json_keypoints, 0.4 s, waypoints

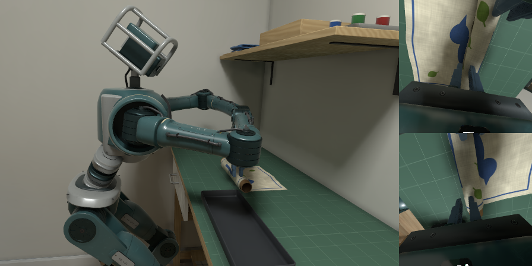R 402 -102 54, 0 1 -100, 100 -2 0, 16. L 439 12 55, 0 -2 -100, -100 1 0, 16. Base. Camera 68 -1066 396, 18 96 -19, 98 -18 4
{"right": {"points": [401.3, -103.5, 174.4, 383.7, -101.7, 54.3, 419.6, -102.3, 54.4]}, "left": {"points": [439.3, 14.8, 175.1, 421.2, 12.6, 55.1, 457.5, 12.4, 55.1]}, "base": [0.0, 0.0, 0.000]}

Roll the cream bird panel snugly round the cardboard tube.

{"right": {"points": [425.4, -103.4, 169.7, 407.5, -101.8, 49.7, 443.3, -102.4, 49.7]}, "left": {"points": [447.4, 25.6, 186.8, 430.2, 23.5, 66.7, 466.3, 22.9, 66.9]}, "base": [-0.2, 0.0, 0.000]}
